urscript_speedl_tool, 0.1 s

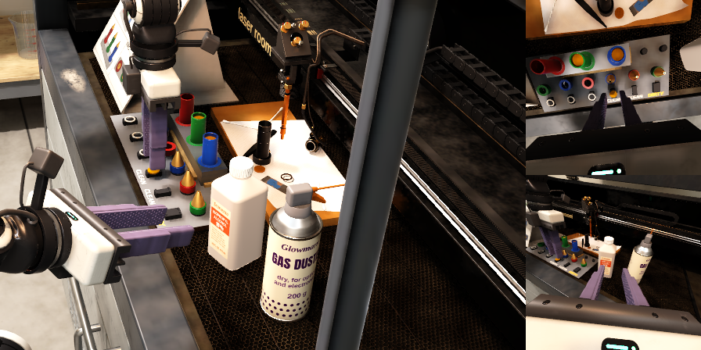R -66 585 724, 66 37 65, 70 0 -71, 41. L -118 677 1015, 0 100 0, 36 0 -93, 30. Base. Camera 726, 5 57 82, 100 -8 0

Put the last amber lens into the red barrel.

speedl(in_tool([0.000, 0.000, 0.000, 0.00, 0.00, 0.00]), a=5) # right
rq_move(173) # right
speedl(in_tool([-0.004, -0.004, 0.051, 0.00, 0.00, 0.00]), a=5) # left
rq_move(194) # left
set_base([0.000, 0.000, 0.00])
